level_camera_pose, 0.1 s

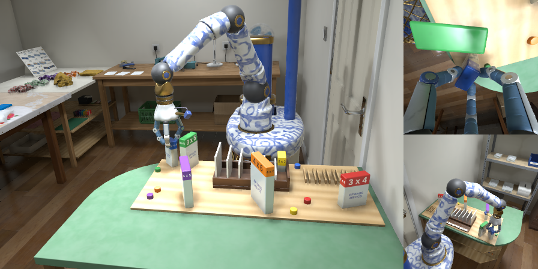R -146 487 1132, 0 100 0, -85 0 -52, 31, tips 0 -26 147, 19 12 145, -18 12 146. Base. Camera 596, -2 38 92, 100 5 0
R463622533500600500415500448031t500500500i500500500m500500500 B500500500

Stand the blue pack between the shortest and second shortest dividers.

R464614533500600500415500448015t500509497i495496498m505495497
